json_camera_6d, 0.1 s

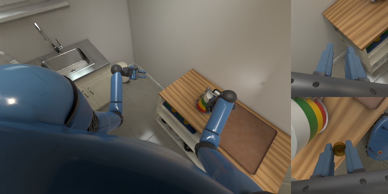R 463 95 772, 5 43 90, -14 89 -42, 25. L -8 -176 816, 82 0 58, -3 100 3, 26. Base. Camera 1754, 0 -50 -86
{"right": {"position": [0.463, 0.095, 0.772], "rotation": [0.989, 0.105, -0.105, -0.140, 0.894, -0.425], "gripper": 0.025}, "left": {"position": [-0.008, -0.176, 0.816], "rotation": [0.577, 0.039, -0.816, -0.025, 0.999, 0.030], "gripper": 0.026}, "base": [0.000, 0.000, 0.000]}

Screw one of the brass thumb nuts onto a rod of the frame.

{"right": {"position": [0.437, 0.052, 0.761], "rotation": [0.993, -0.121, 0.002, 0.111, 0.902, -0.418], "gripper": 0.000}, "left": {"position": [-0.008, -0.176, 0.816], "rotation": [0.577, 0.039, -0.816, -0.025, 0.999, 0.030], "gripper": 0.026}, "base": [0.000, 0.000, 0.000]}
